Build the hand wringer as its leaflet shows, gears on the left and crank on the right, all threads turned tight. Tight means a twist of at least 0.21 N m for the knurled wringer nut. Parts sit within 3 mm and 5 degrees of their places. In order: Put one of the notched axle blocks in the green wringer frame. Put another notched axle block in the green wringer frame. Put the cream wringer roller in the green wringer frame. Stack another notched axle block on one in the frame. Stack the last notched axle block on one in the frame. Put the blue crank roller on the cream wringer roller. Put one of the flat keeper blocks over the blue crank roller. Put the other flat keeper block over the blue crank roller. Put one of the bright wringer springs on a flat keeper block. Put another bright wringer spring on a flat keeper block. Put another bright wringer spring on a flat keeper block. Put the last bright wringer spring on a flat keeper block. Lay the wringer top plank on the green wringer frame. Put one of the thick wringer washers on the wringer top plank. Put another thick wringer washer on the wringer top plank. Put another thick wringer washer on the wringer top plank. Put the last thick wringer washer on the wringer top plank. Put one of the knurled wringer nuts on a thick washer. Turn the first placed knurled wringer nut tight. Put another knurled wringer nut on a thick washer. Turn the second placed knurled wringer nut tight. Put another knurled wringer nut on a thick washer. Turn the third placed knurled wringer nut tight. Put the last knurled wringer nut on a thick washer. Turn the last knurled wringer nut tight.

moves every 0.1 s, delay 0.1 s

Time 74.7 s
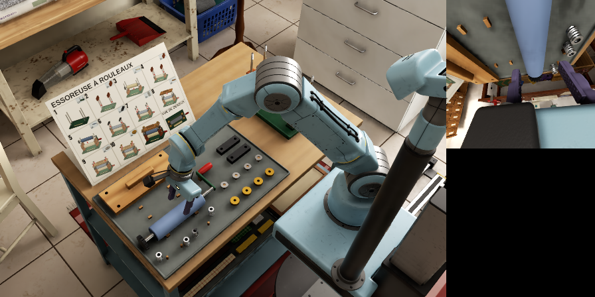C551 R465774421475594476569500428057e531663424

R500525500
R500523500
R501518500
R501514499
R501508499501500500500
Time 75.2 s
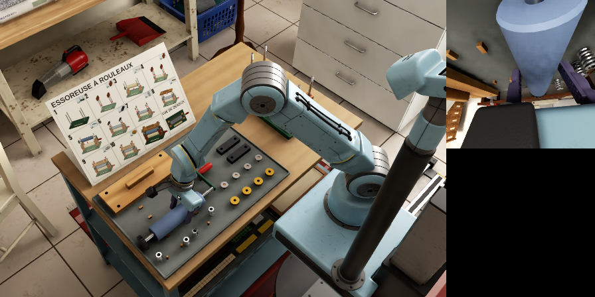C551 R465786421475594476569500427057e523670429

R501504499
R501502499
hold
hold
R500500499500500500460
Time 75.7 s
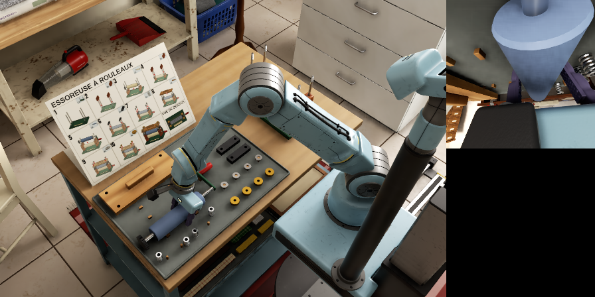C551 R465788421475594477569500427057e522671429

R500500499500500500460
R500500500500500500460
R500500500499500500460
R500500500500500500490
R500500500500500500490
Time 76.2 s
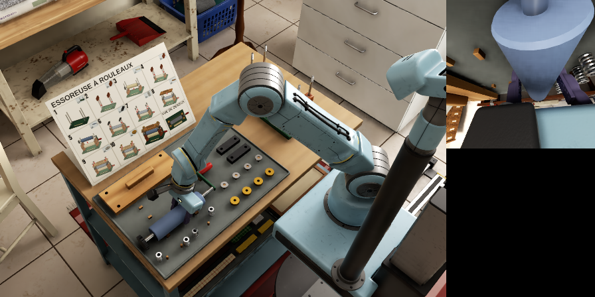C551 R465788421475594476569500427047e522671429

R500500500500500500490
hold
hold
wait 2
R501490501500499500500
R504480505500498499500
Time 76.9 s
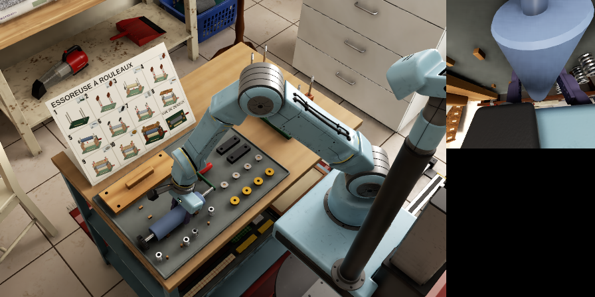C551 R465788421475594476569500428047e522671429

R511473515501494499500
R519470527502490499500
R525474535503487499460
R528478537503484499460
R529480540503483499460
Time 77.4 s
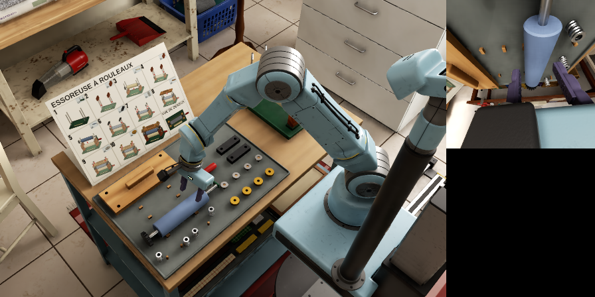C551 R474774433480595476580502441048e532662431

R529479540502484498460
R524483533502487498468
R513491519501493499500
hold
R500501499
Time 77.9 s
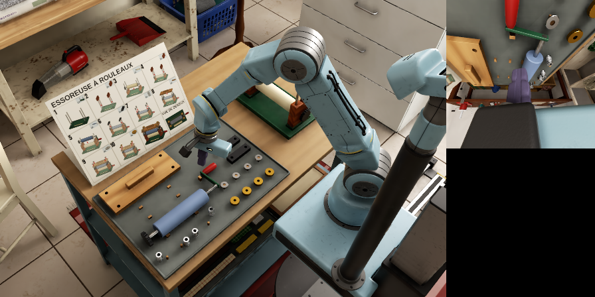C551 R486766448487596475591502459000e542656440

hold
hold
R499500498500501500540
R493501491499504500540
R486502481499509501540
R479503472499513501540
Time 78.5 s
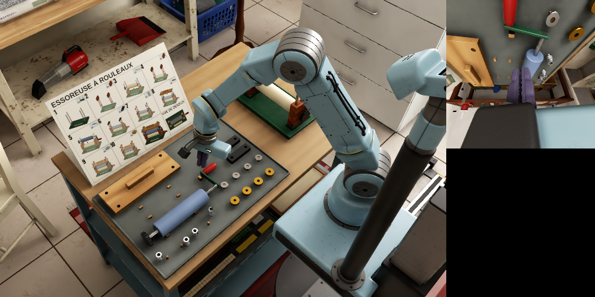C551 R485766447487596475590501457008e542656439

R476503466498515501536
R474504465497516501500
R475503467497516502500
R481502474497512501500
R488501483498508501500
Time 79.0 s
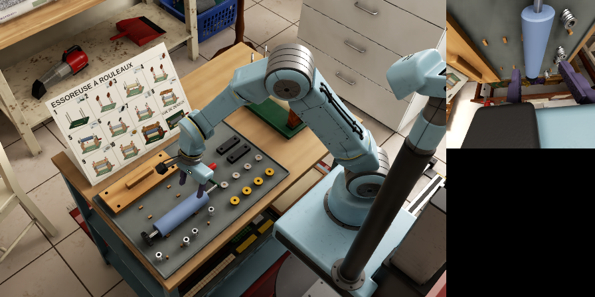C551 R472768429478595477574501433057e536659428

R492501490499505501500
R496501494
hold
hold
hold
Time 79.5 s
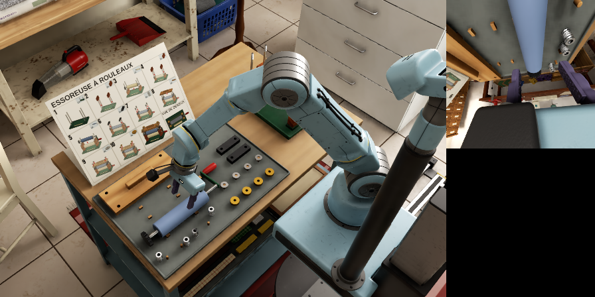C551 R468769424475594477569500427057e534660425

hold
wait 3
R500509500500501500500
R500520501
R500526501
R501526500
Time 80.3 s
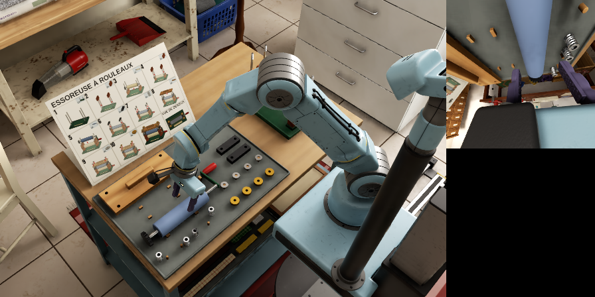C551 R468774424475594477568500427057e532662426

R501524500
R500523500
R500518500
R501513499
R502509499
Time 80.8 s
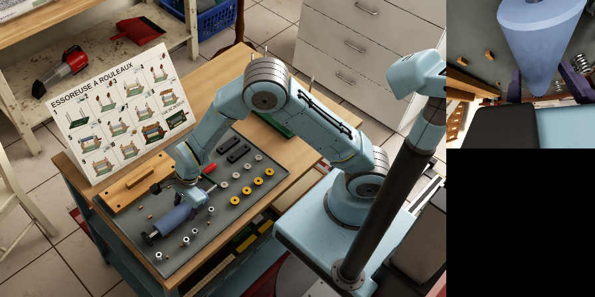C551 R468786424475594477568500427057e525669430

R501505499
hold
R500500500
R500500500500500500460
R500500500500500500460
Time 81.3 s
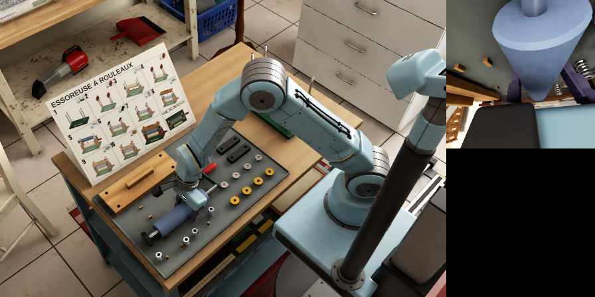C551 R468788424475594477568500427057e523670432

R500500500500500500460
R500500500500500500460
R500500500500500500490
R500500500500500500490
R500500500500500500490
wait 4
R500488500
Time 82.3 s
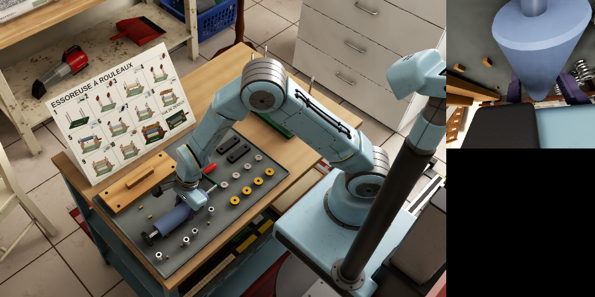C551 R468788424475594477568500427047e523670432

R502474502500499500500
R507461508500496500500
R513456518501493500500
R519458527502490499500
R523466532502487499500
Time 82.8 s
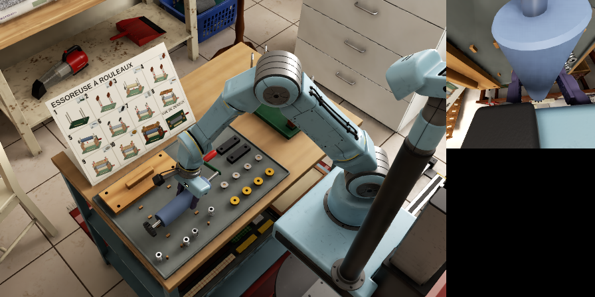C551 R471774428476594477573501431047e533661429

R526473537503485499500
R528478540503484499500
R529480540502484498500
R529481541502484498500
R529481540502483499500
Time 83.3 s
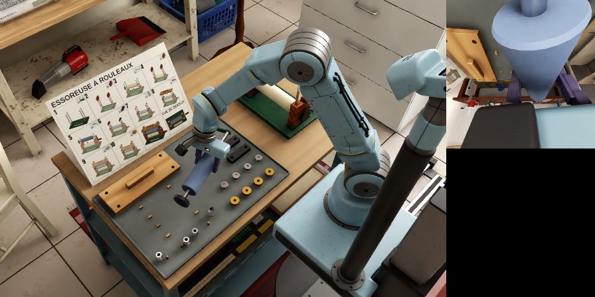C551 R486760447485596476589502455047e546653437

R530480541501483499500
R530480542501483498500
R529481541501483498500
R529481540501483499500
R529481541500483499500
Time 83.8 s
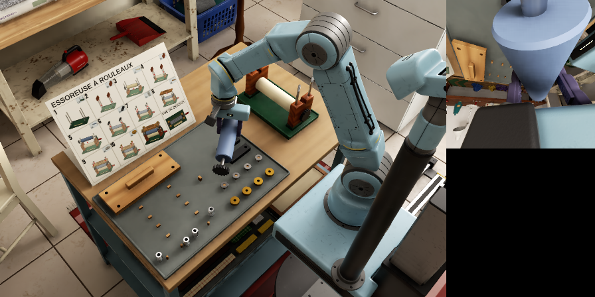C551 R502750469496597475599501486047e556649445

R529480541500483499500
R529481541500484499500
R529481540499484499500
R530481542499483498500
R529481541499483498500
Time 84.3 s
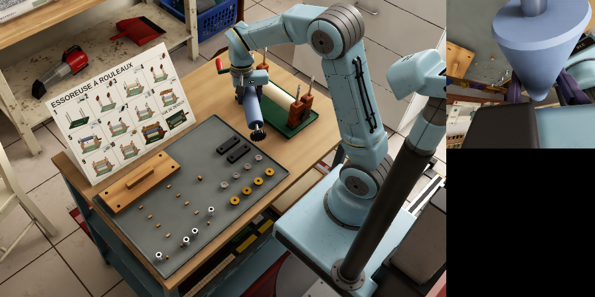C551 R518741490505597475598500518047e563649452

R530480541498483499500
R529481541498483499500
R529481541498483499500
R529482540497484499500
R527485537497485499500
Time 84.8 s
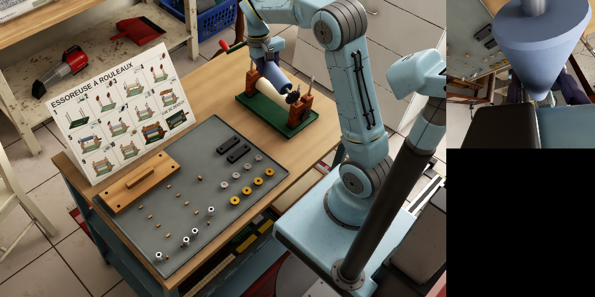C551 R534731513516595475587499549047e567651462

R522494531498487499500
R516506522499491499500
R510522513499495499500
R504535507499498499500
R501543502500499499500
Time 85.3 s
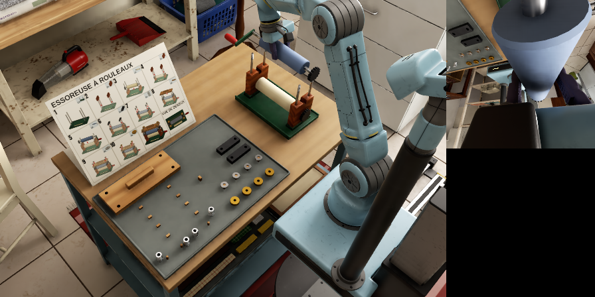C551 R545732527522594474575501566047e568655472

R500543500
R500534499
R500522500
R500511499
R500504500
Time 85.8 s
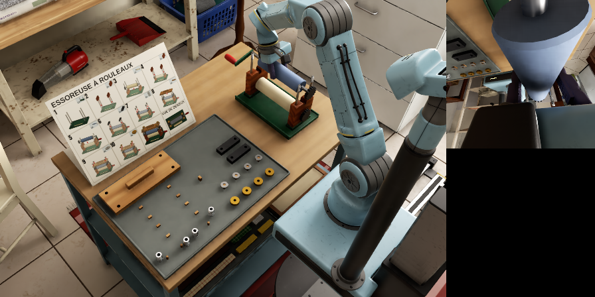C551 R545752528522594474574501567047e564661478

R500500500
hold
hold
hold
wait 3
R499506501
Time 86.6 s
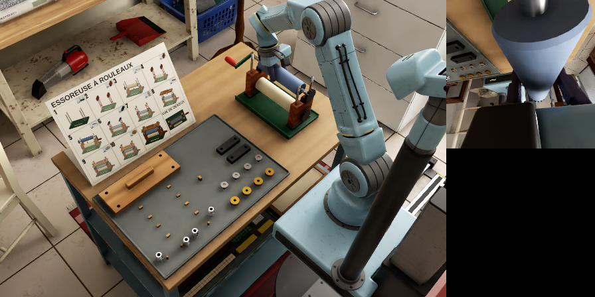C551 R545754528522594474575501567047e563662479

R498514502500500499500
R498518501
R499516500
R500515500
R500513500
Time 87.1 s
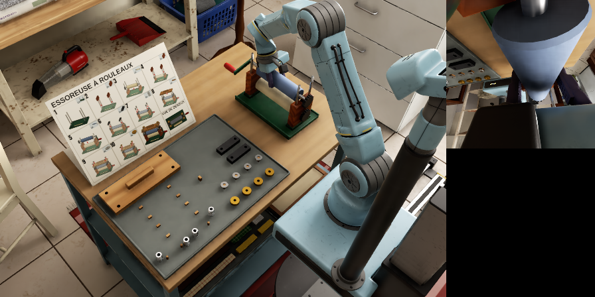C551 R544762528523594474574500567047e561665482

R500508500
R500504500
hold
hold
hold
R500501499500500500510
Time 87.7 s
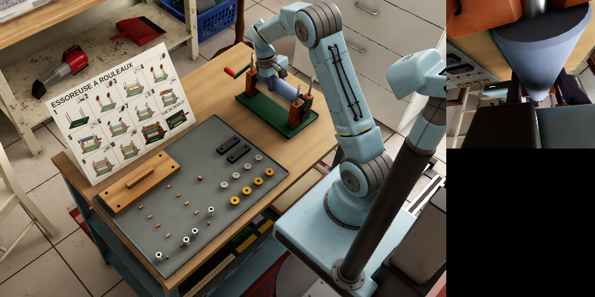C551 R544766528523594474574500567047e560667484

hold
hold
hold
hold
R499499499
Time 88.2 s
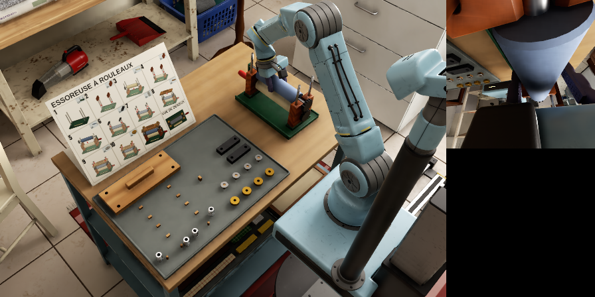C551 R544767528523594474574500567057e560667484

R498493499
R499482499
R499472499500501500500
R498464497501503501500
R494467494501507501500
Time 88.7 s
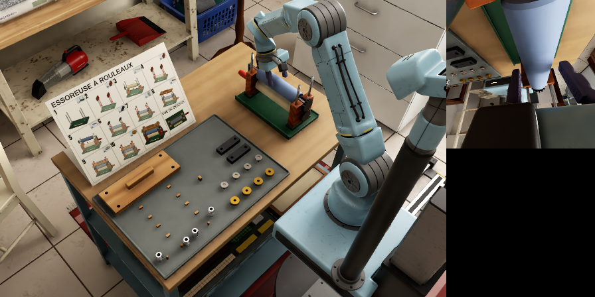C551 R543757527522594474575500566057e561664481

R488477489501514502500
R481492482502523503500
R475503475502532503500
R471513472500537503500
R468521470497539504500
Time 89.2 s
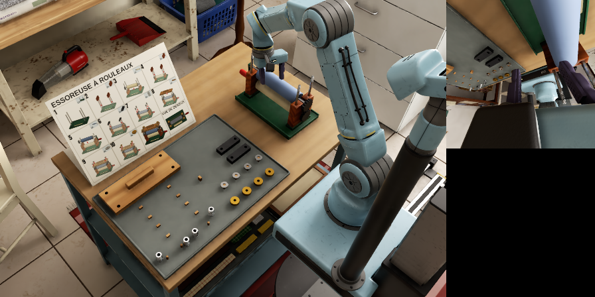C551 R534751518507596472595502530057e563658472

R470524470496538504478
R469526470494539503500
R470527472492537502500
R471530473490535502500
R475531475490531502500
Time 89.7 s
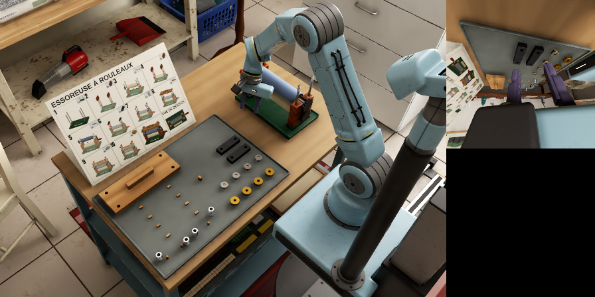C551 R517765502479592467591506459035e557659469

R479533479490526502500
R485530485493518501500
R492524493496510501500
R497515497498504501500
R499508499
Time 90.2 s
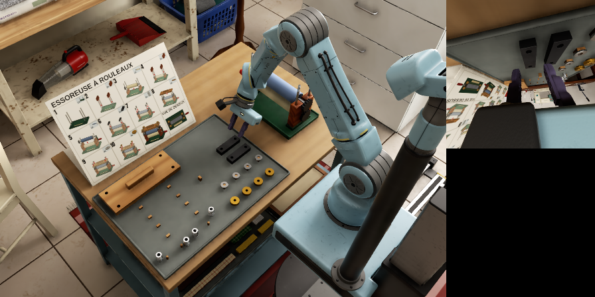C551 R509780494465587465570500429035e550666474

R499504499
hold
hold
hold
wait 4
R501509500500501500500
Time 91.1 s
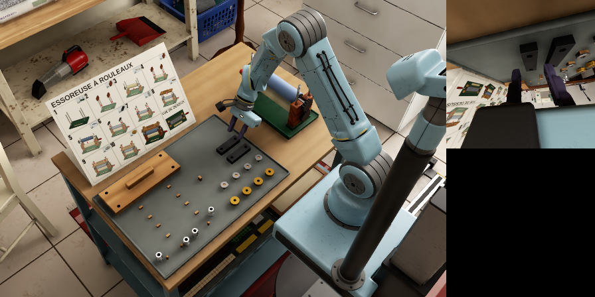C551 R508781493464587465570500429035e549667475

R503518499500502500500
R503519499
R502515499
R501509499
R501506498
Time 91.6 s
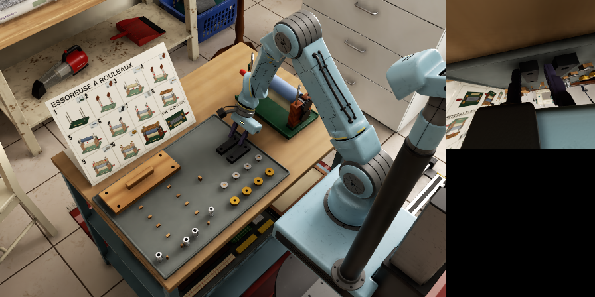C551 R509789493464587465569500428035e547671479

hold
hold
R500500500500500500465
hold
hold
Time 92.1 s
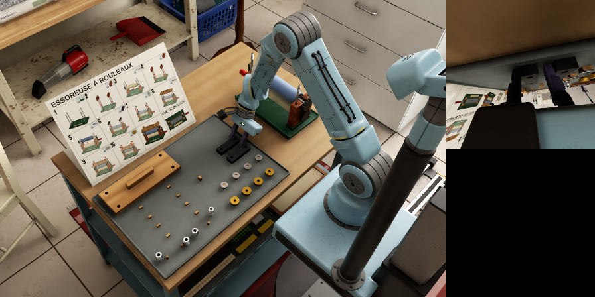C551 R510790492464587465569500428031e547672480

hold
hold
hold
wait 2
R499487500
R499472500
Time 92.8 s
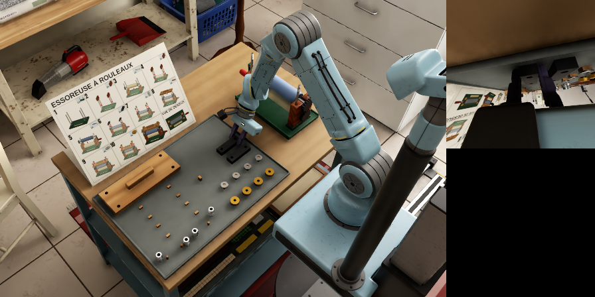C551 R510790492464587465569500428025e547672480

R500458500
R501449502
R503445506
R506448511
R510451521
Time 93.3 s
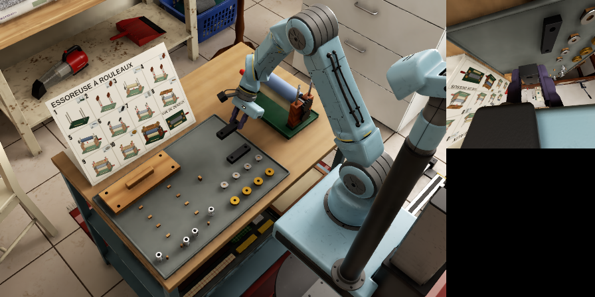C551 R510767494464587466569500428025e555659468

R514457529
R518465537
R521473542500501500500
R522479545
R522482546
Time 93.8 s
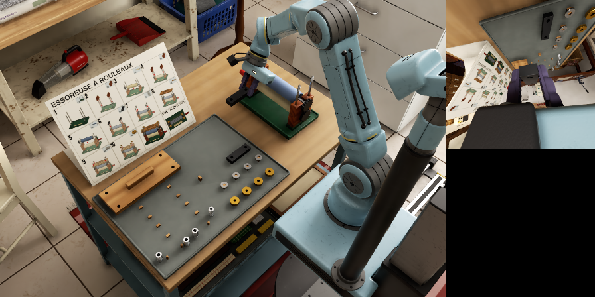C551 R518746510464587466569500427025e564654467

R523483547
R523483546499501501500
R523483546
R523484547500501500500
R522486546
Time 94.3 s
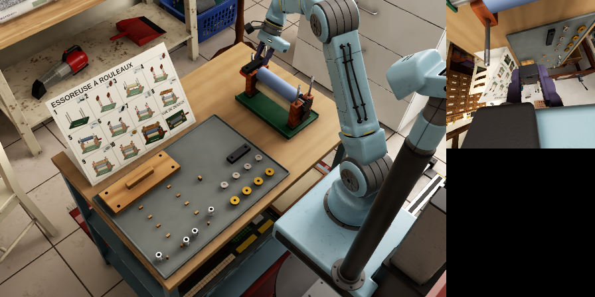C551 R531736535464586465568499427025e569660480

R521490542
R516496532
R511502522
R504504510
R501504504
